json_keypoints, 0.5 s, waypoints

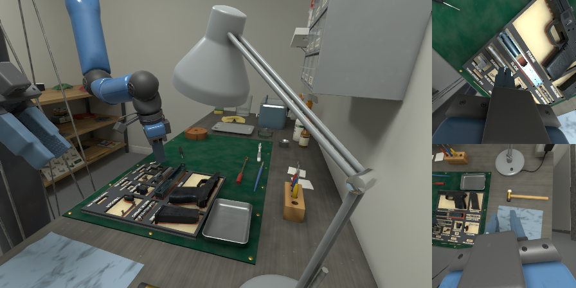R 467 -306 241, 62 15 -77, 24 -97 0, 27. L 439 58 80, 8 18 -98, 65 -75 -9, 3. Base. Camera 765 -539 374, -23 91 -34, 96 26 5
{"right": {"points": [392.8, -324.1, 333.3, 461.8, -282.6, 241.3, 473.2, -328.7, 241.2]}, "left": {"points": [429.5, 36.2, 197.8, 446.4, 49.8, 79.2, 431.6, 67.0, 81.3]}, "base": [0.0, 0.0, 0.000]}

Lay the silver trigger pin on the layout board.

{"right": {"points": [393.1, -324.4, 332.9, 462.1, -282.9, 240.8, 473.5, -329.0, 240.8]}, "left": {"points": [376.0, -74.1, 177.6, 390.0, -44.6, 61.7, 371.1, -38.2, 62.8]}, "base": [0.1, -0.5, 0.000]}
